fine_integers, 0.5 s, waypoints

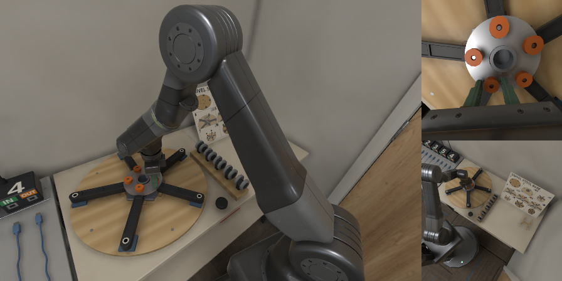R 524 247 63, 0 0 -100, 98 -19 0, 37. Base. Camera 14 311 641, 69 -39 -61, -43 -90 9
52410,24748,6256,24275,19940,-50,3683,0,0,0

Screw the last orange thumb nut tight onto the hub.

52377,24751,6227,11747,29152,3,1483,-28,-35,0
